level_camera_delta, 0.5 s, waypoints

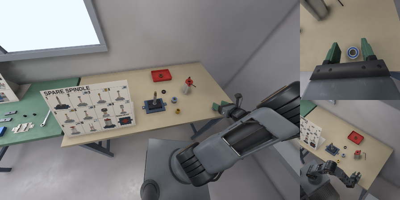R 472 575 376, -22 50 84, 97 0 25, 57. Base. Head 5 54. Camera 633, 0 81 59, 100 0 0

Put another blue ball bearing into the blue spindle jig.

R501533502500500500500 B500500500
